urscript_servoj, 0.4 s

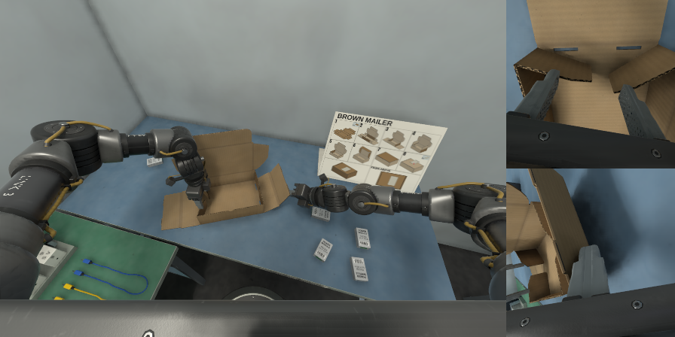R joints 55 43 -102 99 -3 -16 -49, 526 -139 75, 47 61 -63, -3 -71 -71, 0. L joints 76 25 -106 88 -68 -11 59, 504 200 80, -1 0 -100, 100 -6 -1, 70. Torso joints 863. Base. Head 0 52. Camera 123 -2 752, 62 0 -79, 0 -100 0
servoj([0.9650, 0.7585, -1.7817, 1.7328, -0.0521, -0.2828, -0.8610]) # right
rq_move(255) # right
servoj([1.3264, 0.4372, -1.8427, 1.5398, -1.1949, -0.1981, 1.0348]) # left
rq_move(94) # left
set_torso([0.863])
set_base([0.000, 0.000, 0.0000])
set_head([0.0014, 0.9068])

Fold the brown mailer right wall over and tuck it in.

servoj([1.0352, 0.7446, -1.8267, 1.4898, -0.1597, 0.0803, -0.9850]) # right
servoj([1.3060, 0.4419, -1.8511, 1.5313, -1.1662, -0.2210, 1.0201]) # left
rq_move(93) # left
set_torso([0.862])
